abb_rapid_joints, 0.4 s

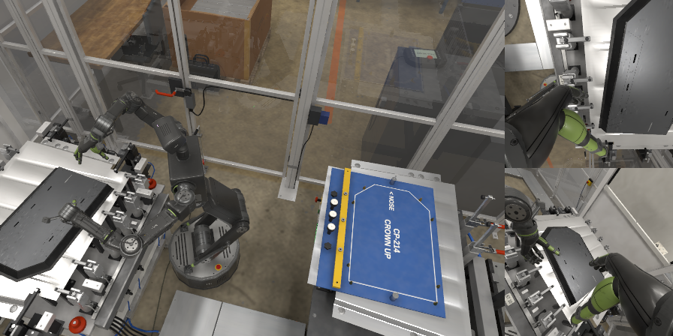R joints 141 10 -87 76 -78 98 -113, 426 23 623, 0 -1 -100, 100 0 0, 96, tips 15 -12 123, 21 106 124, 4 106 125, -13 107 122, -28 104 102. L joints 92 41 -68 80 104 -93 141, 553 146 403, 14 -88 -46, 8 -45 89, 96, tips 15 12 123, 21 -106 124, 4 -106 125, -13 -107 122, -28 -104 102. Torso joints 422. Base. Camera -40 1172 1865, -15 -61 -78, -98 21 3
T_ROB_R: MoveAbsJ [140.6,9.6,-87.3,75.6,-78.5,98.3,-112.9], vmax, fine, tool0;
T_ROB_R: g_MoveTo 96.0;
T_ROB_R: Set_thumb [14.9,-12.0,123.1];
T_ROB_R: Set_index [21.1,105.6,124.2];
T_ROB_R: Set_middle [3.9,106.3,125.3];
T_ROB_R: Set_ring [-12.5,106.7,121.6];
T_ROB_R: Set_little [-28.1,104.4,102.2];
T_ROB_L: MoveAbsJ [91.7,41.5,-68.1,79.7,104.4,-93.4,141.1], vmax, fine, tool0;
T_ROB_L: g_MoveTo 96.0;
T_ROB_L: Set_thumb [15.1,12.1,123.0];
T_ROB_L: Set_index [21.0,-105.7,124.2];
T_ROB_L: Set_middle [4.0,-106.3,125.3];
T_ROB_L: Set_ring [-12.5,-106.9,121.5];
T_ROB_L: Set_little [-28.1,-104.4,102.2];
Set_torso [421.6];
Set_base [0.0,0.0,0.0];

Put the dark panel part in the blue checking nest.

T_ROB_R: MoveAbsJ [136.7,18.2,-87.9,80.5,-78.3,95.3,-104.0], vmax, fine, tool0;
T_ROB_R: g_MoveTo 79.4;
T_ROB_R: Set_thumb [15.0,0.7,124.3];
T_ROB_R: Set_index [21.1,91.8,125.5];
T_ROB_R: Set_middle [4.0,93.5,125.3];
T_ROB_R: Set_ring [-12.5,93.9,121.7];
T_ROB_R: Set_little [-28.1,95.4,107.2];
T_ROB_L: MoveAbsJ [91.7,41.2,-68.2,79.5,104.3,-93.4,141.2], vmax, fine, tool0;
T_ROB_L: g_MoveTo 80.2;
T_ROB_L: Set_thumb [15.1,-0.2,124.3];
T_ROB_L: Set_index [21.0,-91.8,125.5];
T_ROB_L: Set_middle [4.0,-93.5,125.3];
T_ROB_L: Set_ring [-12.5,-94.0,121.6];
T_ROB_L: Set_little [-28.1,-95.4,107.2];
Set_base [0.0,-0.1,0.0];
